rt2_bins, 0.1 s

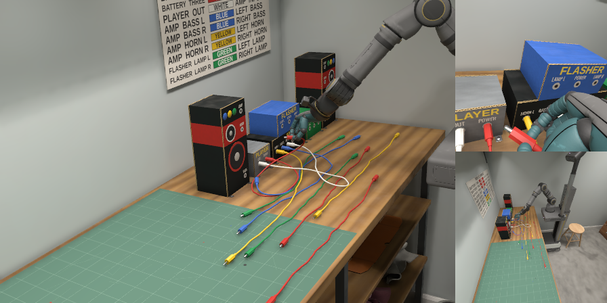R 571 175 99, 32 41 -85, 73 -68 -5, 2, tips 16 28 90, 15 48 92, 5 38 53. Base. Camera -170 1541 664, 55 -76 -35, -83 -56 -7

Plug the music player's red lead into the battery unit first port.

0 128 110 127 129 130 115 255 127 127 129 128 128 128 128 128 128 128 128 128
